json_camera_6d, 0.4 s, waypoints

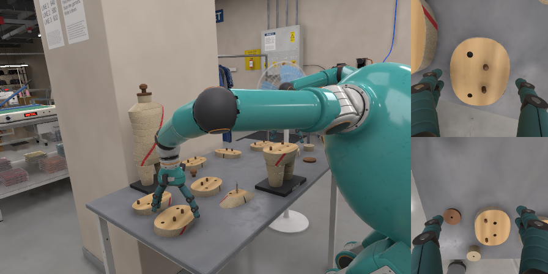R 395 7 1339, 7 97 24, -77 -10 64, 126, tips 0 -75 146, 12 74 147, -12 74 147. L -96 229 870, 7 97 25, 90 4 -43, 126, tips 0 75 145, 12 -74 146, -12 -74 147. Base. Camera 1195, -7 -97 -24
{"right": {"position": [0.395, 0.007, 1.339], "rotation": [-0.640, 0.227, -0.734, -0.765, -0.103, 0.635], "gripper": 0.126, "thumb": [0.000, -0.075, 0.146], "index": [0.012, 0.074, 0.147], "middle": [-0.012, 0.074, 0.147]}, "left": {"position": [-0.096, 0.229, 0.870], "rotation": [0.426, -0.254, 0.868, 0.902, 0.041, -0.431], "gripper": 0.126, "thumb": [0.000, 0.075, 0.145], "index": [0.012, -0.074, 0.146], "middle": [-0.012, -0.074, 0.147]}, "base": [0.000, 0.000, 0.000]}

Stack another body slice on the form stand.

{"right": {"position": [0.430, 0.045, 1.444], "rotation": [-0.633, 0.228, -0.740, -0.771, -0.101, 0.629], "gripper": 0.126, "thumb": [0.000, -0.075, 0.146], "index": [0.012, 0.074, 0.147], "middle": [-0.012, 0.074, 0.147]}, "left": {"position": [-0.096, 0.229, 0.870], "rotation": [0.426, -0.253, 0.868, 0.902, 0.041, -0.431], "gripper": 0.126, "thumb": [0.000, 0.075, 0.145], "index": [0.012, -0.074, 0.146], "middle": [-0.012, -0.074, 0.147]}, "base": [0.000, 0.000, 0.000]}
